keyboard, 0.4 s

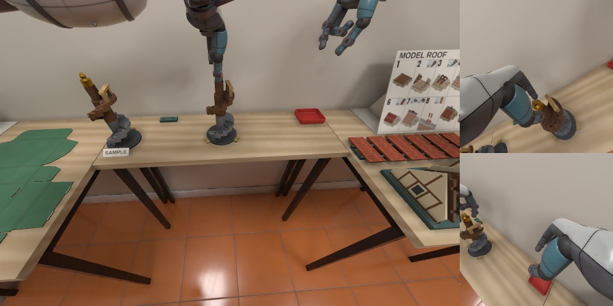R 303 127 553, -27 96 -12, -40 0 92, 22, tips 21 28 153, 23 88 155, 9 54 93. L -36 188 504, 1 100 2, 5 2 -100, 20, tips 21 -30 153, 22 -86 155, 9 -54 93. Base. Camera 432, 0 73 68, 100 0 0

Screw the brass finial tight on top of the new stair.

L> a1 s1 q40
